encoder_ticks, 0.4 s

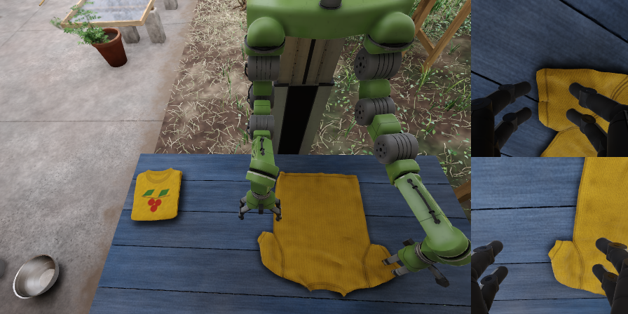R joints 1 -5 84 43 71 -160 -20, 538 -206 929, 9 0 -100, 1 100 0, 112, tips 18 -64 147, 18 64 147, -18 64 147, -18 -63 147. L joints 7 42 37 19 42 -122 152, 670 267 849, 0 0 -100, 44 -90 0, 45, tips 18 31 147, 18 -30 147, -18 -31 147, -18 30 146. Torso joints 627. Base. Camera 837 -229 1750, -55 -8 -83, -5 100 -6
2060,1987,3006,2543,2855,223,1822,112,18,-64,147,18,64,147,-18,64,147,-18,-63,147,2125,2528,2473,2263,2527,661,3772,45,18,31,147,18,-30,147,-18,-31,147,-18,30,146,627,0,0,2048

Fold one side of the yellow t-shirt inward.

2060,1987,3006,2543,2855,223,1822,113,18,-64,147,18,65,147,-18,64,147,-18,-64,147,2128,2521,2461,2271,2521,682,3758,45,18,31,147,18,-31,147,-18,-31,147,-18,30,146,627,0,0,2048
